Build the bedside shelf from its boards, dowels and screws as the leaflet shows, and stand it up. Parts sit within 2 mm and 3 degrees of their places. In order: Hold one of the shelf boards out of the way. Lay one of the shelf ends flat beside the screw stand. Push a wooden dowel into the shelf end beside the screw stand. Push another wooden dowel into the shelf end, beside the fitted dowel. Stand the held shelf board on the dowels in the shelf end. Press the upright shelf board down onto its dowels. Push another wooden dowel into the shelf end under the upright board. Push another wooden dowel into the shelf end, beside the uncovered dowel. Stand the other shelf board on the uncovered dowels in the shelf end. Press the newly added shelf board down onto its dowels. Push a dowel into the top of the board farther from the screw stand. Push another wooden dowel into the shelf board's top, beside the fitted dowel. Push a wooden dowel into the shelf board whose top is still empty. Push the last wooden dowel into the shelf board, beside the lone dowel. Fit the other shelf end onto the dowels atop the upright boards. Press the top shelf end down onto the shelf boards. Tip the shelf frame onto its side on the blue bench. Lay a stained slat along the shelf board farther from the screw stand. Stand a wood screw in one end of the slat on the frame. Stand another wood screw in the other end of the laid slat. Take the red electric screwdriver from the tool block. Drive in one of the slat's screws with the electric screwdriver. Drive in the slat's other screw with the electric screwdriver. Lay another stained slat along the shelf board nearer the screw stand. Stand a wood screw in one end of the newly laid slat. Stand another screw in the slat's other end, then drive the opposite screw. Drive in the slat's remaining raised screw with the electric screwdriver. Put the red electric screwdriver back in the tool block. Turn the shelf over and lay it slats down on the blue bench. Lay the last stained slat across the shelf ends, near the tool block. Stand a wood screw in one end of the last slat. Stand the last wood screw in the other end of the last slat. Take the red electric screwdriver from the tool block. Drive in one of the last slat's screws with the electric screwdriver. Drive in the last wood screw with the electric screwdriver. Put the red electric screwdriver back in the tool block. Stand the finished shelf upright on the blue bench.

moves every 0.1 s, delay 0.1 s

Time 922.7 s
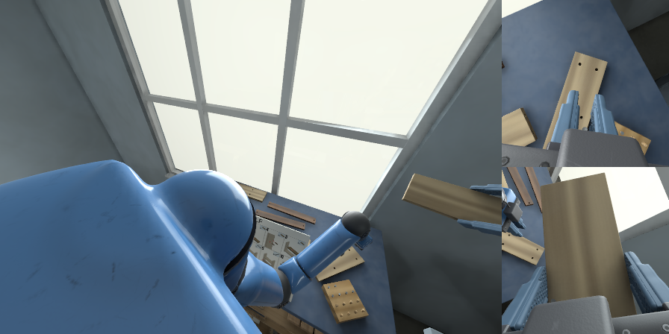C537 R644588324487566574552441562089e605601242 L608665343543587525545503411018e520653298 E561537

E499500
E487505
E463515
E430528
E399540
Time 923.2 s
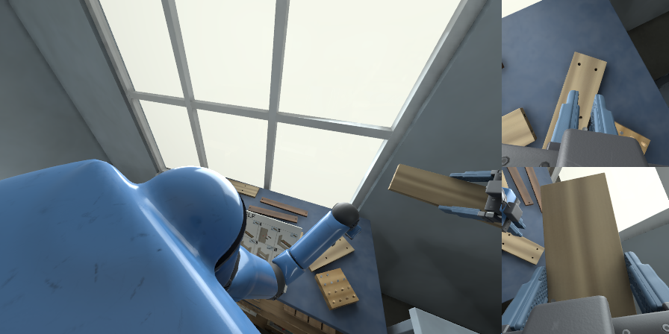C539 R635587337480566572546441566089e603600252 L597664353541587529553503415018e513652300 E555539

E375550
E362556
E361556
E373551
E397541
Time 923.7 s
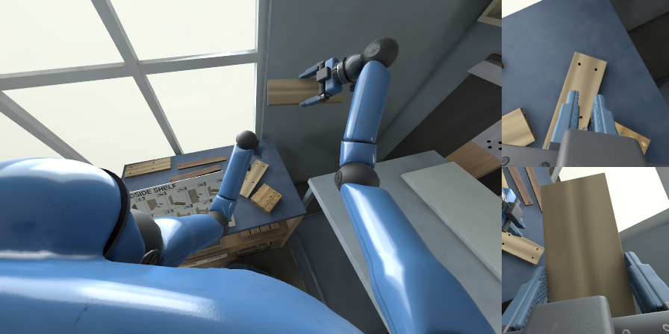C555 R535581400439566543493441580089e565595315 L496658389513587548595503469018e465647294 E515555

E431528
hold
hold
hold
hold
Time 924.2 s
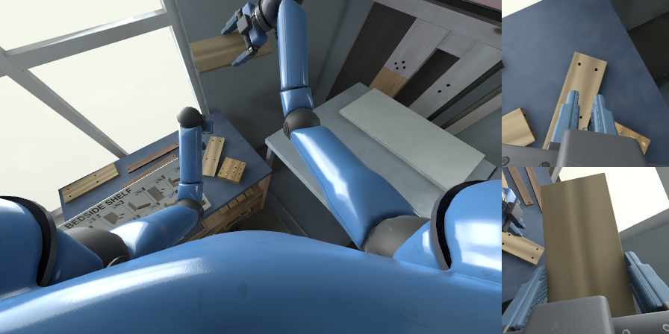C562 R483579405429566523469441574089e537593332 L449656381498587550600503499018e448645282 E498562

hold
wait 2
L509508488498502500500
L519517477496505500500
L525522470495506500500
L529523467494507500500
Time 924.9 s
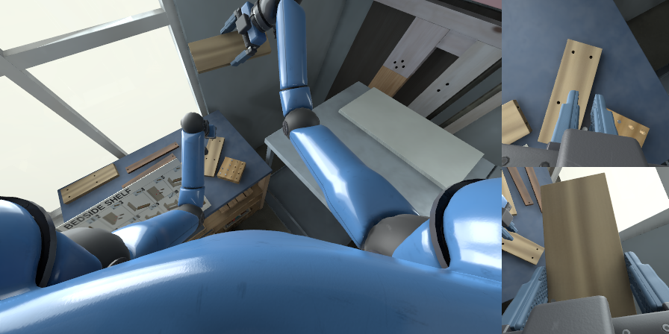C562 R482579405428566522469441574089e537593332 L454661375500589547600503494018e449646278 E498562

L531525464493507500500
L531526464493507500500
L531527464493508500500
L530526465493508500500
L529524466494507500500
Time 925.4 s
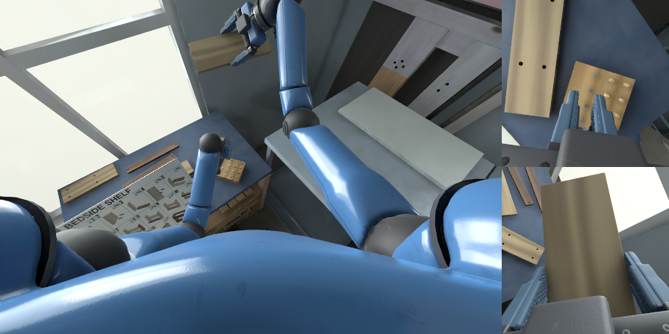C562 R482579405428566522469441574089e537593332 L471676355505594534598502480018e451651264 E498562

L527522468494507500500
L522520473495506500500
L517516478496505500500
L510509487
hold
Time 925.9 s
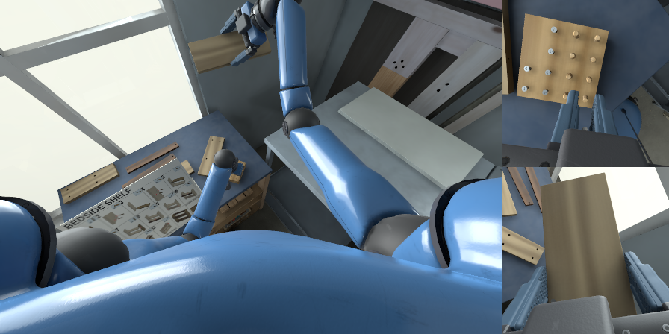C562 R482579405428566522469441574089e537593332 L483687340508597525595501469018e451652255 E498562

hold
hold
L500507500
L500515500499500500500
L499517499
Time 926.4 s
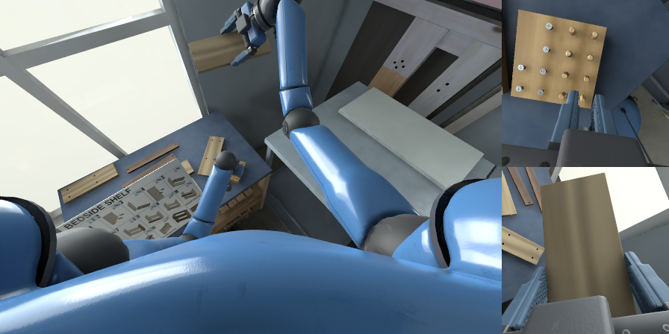C562 R482579405428566522469441574089e537593332 L483690340508597525595500469018e450652254 E498562

L499515500500500499500
L500513499
L500509499
L500504500
hold
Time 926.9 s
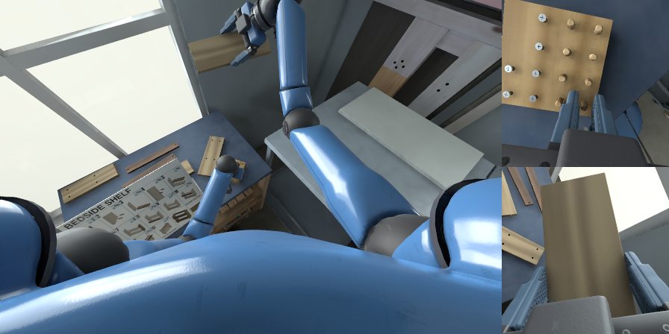C562 R482579405428566522469441574089e537593332 L483697340509597524595499469018e450652252 E498562

L500500499
L500500499500500500482
hold
hold
hold
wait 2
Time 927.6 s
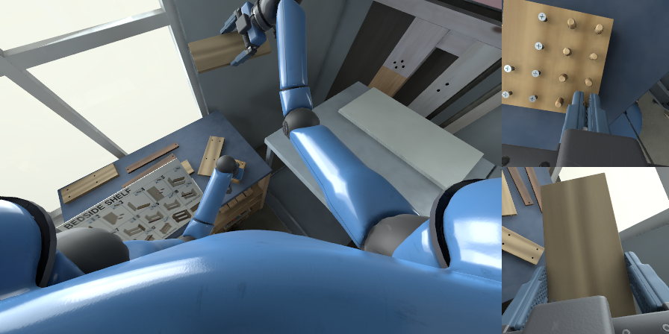C562 R482579405428566522469441574089e537593332 L483697340509597524595499469006e450652252 E498562

L500498500
L500489500
L500481500
L500478499
L500479499
L500487500
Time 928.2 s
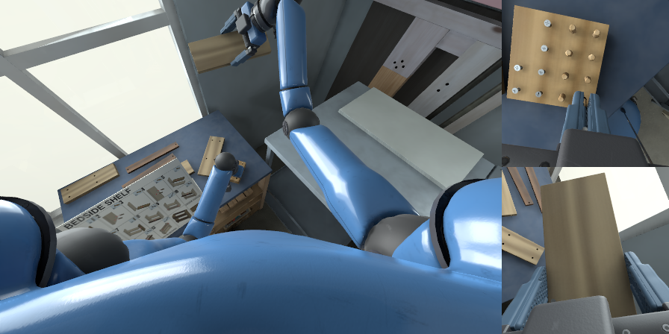C562 R482579405428566522469441574089e537593332 L483690340509597524595499469006e450652253 E498562

L500496500
hold
hold
L495493514505497499500
L489487529509494497500
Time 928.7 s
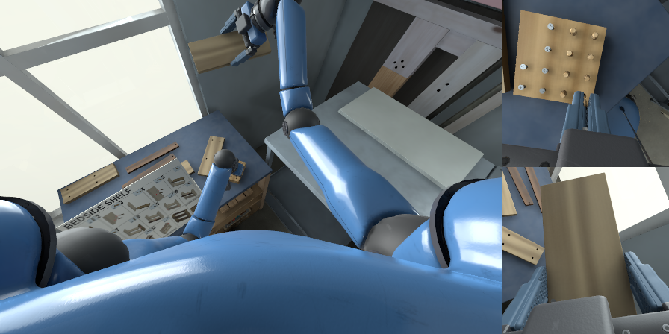C562 R482579405428566522469441574089e537593332 L483687341509596525595499470006e451652254 E498562

L486489540509493497500
L484495546508493498500
L483500550506493499500
L483505551503493499500
L482508550501493500500
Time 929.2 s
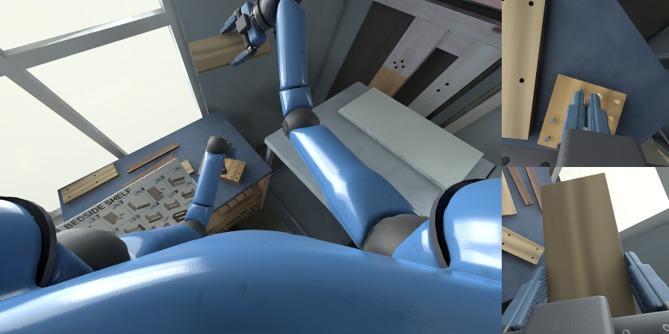C562 R482579405428566522469441574089e537593332 L474684366508592539598498482006e452650265 E498562

L481511549499494501500
L480512547497494501500
L479513545496494501500
L478512540495495501500
L478511535493495501500
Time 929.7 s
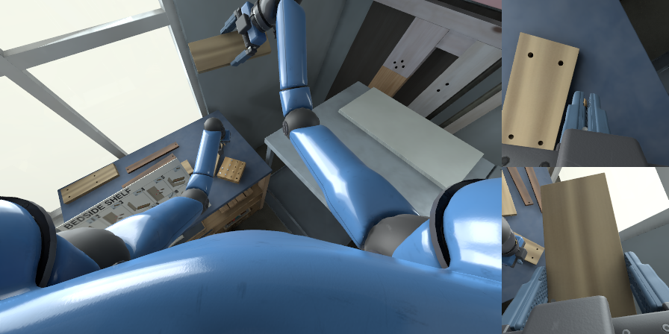C562 R482579405429566522469441574089e537593332 L462691394503594534600499495006e452637295 E498562

L480508527493496501500
L483504518494497501500
L491501508497498500500
L497499501
hold
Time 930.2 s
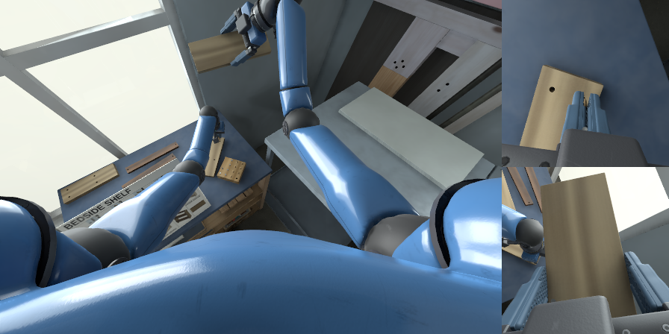C562 R482580405428566522469441574089e537593332 L455694403501597525600499500006e450626309 E498562

hold
hold
hold
L500506500
L500510499500500501500
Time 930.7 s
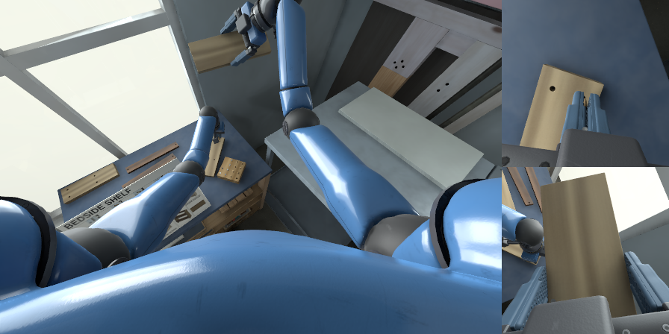C562 R482579405428566522469441574089e537593332 L455694403501597526600499500006e450626309 E498562

L500506499
hold
L500501499
L499502499
L499503500
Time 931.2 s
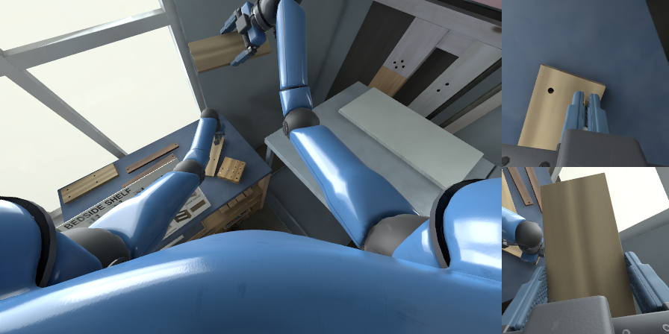C562 R482579405428566522469441574089e537593332 L455697403500597526600500500006e450625309 E498562

L500504500
L500505500
L500507500
hold
hold
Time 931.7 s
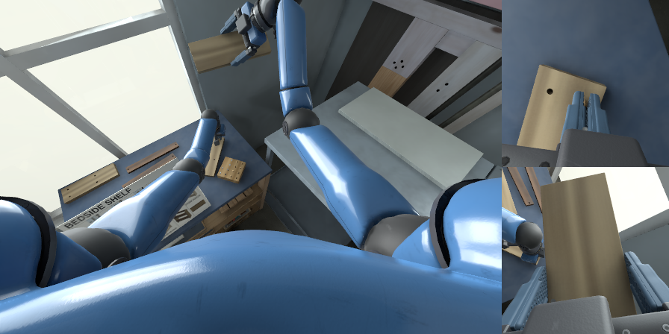C562 R482579405428566523469441574089e537593333 L455698404500597526600500500006e450625311 E498562

hold
L500503500
L500501500500500500514
L501500500500500500510
hold
hold
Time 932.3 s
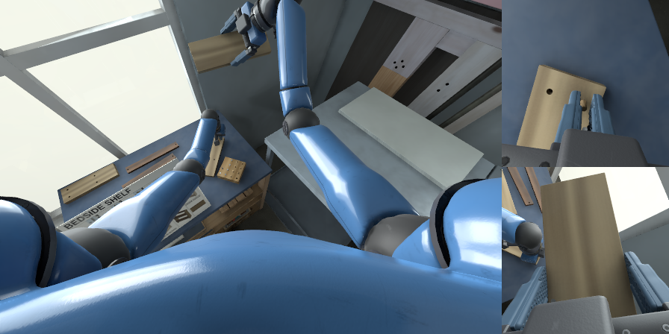C562 R482579405428566522469441574089e537593332 L455698403500597526600500500019e451625310 E498562

L500499499
hold
L500498499
L500493500
L500488500
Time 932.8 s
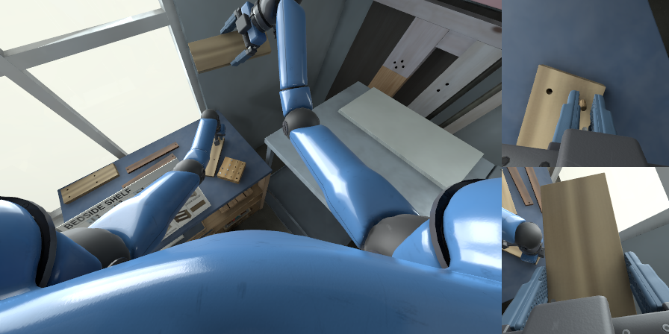C562 R482579405428566522469441574089e537593332 L455698403500597526600500500016e451625310 E498562

L500491499
hold
hold
L501499500500500500484
hold
hold
